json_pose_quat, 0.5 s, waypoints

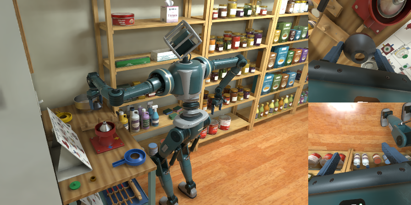R -4 -449 756, -1 0 -100, 0 100 0, 110. L 382 507 1007, -1 1 -100, -27 96 1, 81. Base. Camera -936 1218 1751, 65 -62 -45, -69 -72 0
{"right": {"position": [-0.004, -0.449, 0.756], "rotation": [0.003, 0.000, -1.000, -0.001], "gripper": 0.110}, "left": {"position": [0.382, 0.507, 1.007], "rotation": [0.006, 0.134, -0.991, -0.005], "gripper": 0.081}, "base": [0.000, 0.000, 0.000]}

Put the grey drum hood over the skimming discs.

{"left": {"position": [0.238, 0.542, 0.982], "rotation": [0.010, 0.134, -0.991, 0.000], "gripper": 0.068}}
